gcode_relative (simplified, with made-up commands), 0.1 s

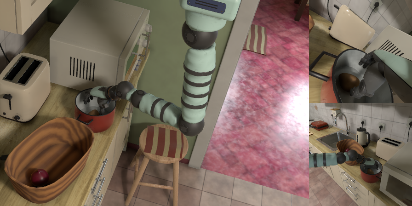R 371 -158 84, 14 -6 -99, 90 -42 15, 71, tips 15 3 124, 24 90 126, 5 90 126, -15 90 122, -36 86 110. Camera -22 1228 1460, 7 -74 -67, -96 -23 15

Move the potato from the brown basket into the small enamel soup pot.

G91 G1 X-3.1 Y1.5 Z21.7 A-0.5 B-1.3 C0.0 S71.6
